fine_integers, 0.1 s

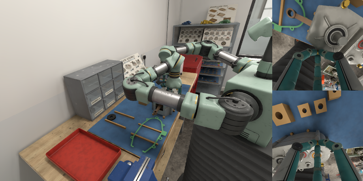R 542 -21 133, 0 0 -100, -35 -94 0, 6, tips 0 -11 147, 10 5 147, -9 5 146. L 371 90 134, 0 0 -100, 98 -21 0, 5, tips 0 11 146, 9 -5 146, -10 -5 146. Base. Camera -47 655 567, 72 -51 -47, -60 -80 -6
54234,-2149,13272,-30877,5620,-5,570,0,-1098,14665,973,528,14655,-931,488,14647,37118,8970,13370,24384,19736,4,519,0,1108,14627,877,-468,14636,-953,-503,14645,0,0,0

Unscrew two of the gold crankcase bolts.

54270,-2229,13262,-31061,-4662,-33,0,0,-588,14403,465,126,14370,-205,284,14294,37162,8926,13293,16866,26460,8,0,0,714,14465,251,-214,14318,-477,-166,14409,-3,-16,-3
